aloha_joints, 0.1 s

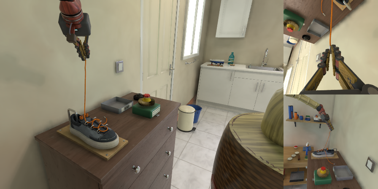R joints 4 1 61 49 -49 58 88, 723 -228 380, 24 -66 -71, 94 35 -1, 5. Torso joints 419. Base. Camera 354 389 440, 18 -92 -33, -98 -20 1
[0.075, 0.018, 1.062, 0.861, -0.852, 1.010, 1.537, 0.03, 0.419, 0.000, 0.000, 0.000]

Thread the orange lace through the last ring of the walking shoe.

[0.079, 0.002, 1.032, 0.862, -0.849, 1.021, 1.481, 0.00, 0.419, 0.000, 0.000, 0.000]
